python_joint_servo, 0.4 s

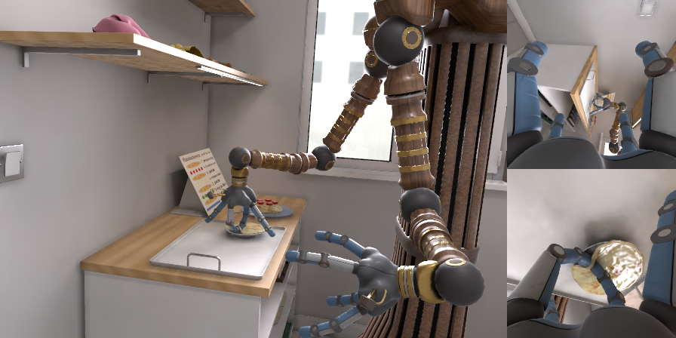R joints 40 28 -84 95 26 -100 155, 560 -65 33, -2 -5 -100, -30 -95 6, 0, tips 0 -11 166, 142 0 161, 0 8 167, -144 0 159. L joints 25 -14 64 96 88 -107 131, 239 561 142, 92 -31 -25, 39 62 67, 195, tips 0 110 179, 110 0 179, 0 -110 179, -110 0 179. Torso joints 518. Base. Camera 213 1417 512, 20 -97 -16, -98 -21 5
right.servo_j([0.691, 0.486, -1.473, 1.658, 0.462, -1.742, 2.704])
right.gripper.move(0.000)
right.move_thumb(0.000, -0.011, 0.166)
right.move_index(0.142, 0.000, 0.161)
right.move_middle(0.000, 0.008, 0.167)
right.move_ring(-0.144, 0.000, 0.159)
left.servo_j([0.445, -0.252, 1.117, 1.677, 1.530, -1.860, 2.284])
left.gripper.move(0.195)
left.move_thumb(0.000, 0.110, 0.179)
left.move_index(0.110, 0.000, 0.179)
left.move_middle(0.000, -0.110, 0.179)
left.move_ring(-0.110, 0.000, 0.179)
torso.move(0.518)
base.move(0.000, 0.000, 0.000)

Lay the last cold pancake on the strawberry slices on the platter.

right.servo_j([0.681, 0.492, -1.458, 1.676, 0.470, -1.776, 2.710])
right.move_thumb(0.000, -0.005, 0.161)
right.move_index(0.136, 0.000, 0.166)
right.move_middle(0.000, 0.000, 0.160)
right.move_ring(-0.137, 0.000, 0.166)
